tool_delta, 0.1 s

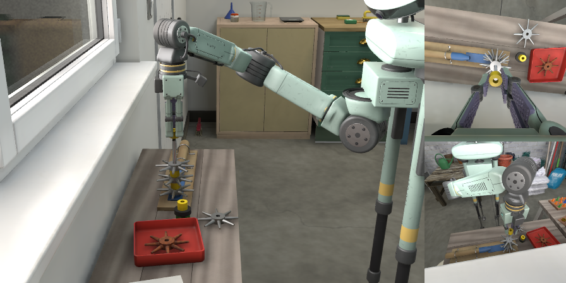R -99 433 1273, 0 100 0, 9 0 -100, 23. Base. Camera 644, 0 35 94, 100 0 0

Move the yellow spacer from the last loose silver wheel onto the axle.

R500500505500500500494
